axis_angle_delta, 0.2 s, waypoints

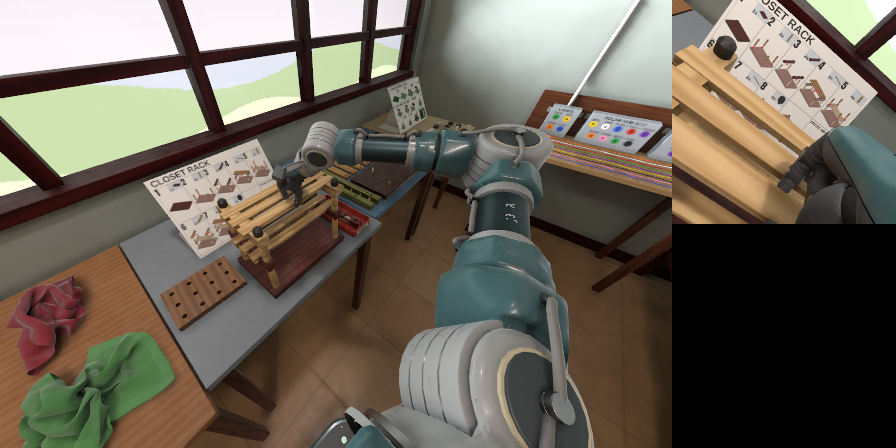R 571 -308 268, 5 1 -100, 99 12 5, 14, tips 15 27 124, 15 67 125, 7 45 63, -10 43 56, -22 42 51. Base. Camera 114 -60 669, 53 -48 -70, -67 -74 0

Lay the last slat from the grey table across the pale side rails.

position: 0.0 0.0 -0.1; rotation: 0.08 1.00 0.03 0.1; gripper: 1.5; thumb: 0.0 -0.1 0.0; index: 0.0 0.2 0.0; middle: 0.0 0.0 0.0; ring: 0.0 0.0 0.0; little: 0.1 0.0 0.0
base: 0.0 0.0 0.0
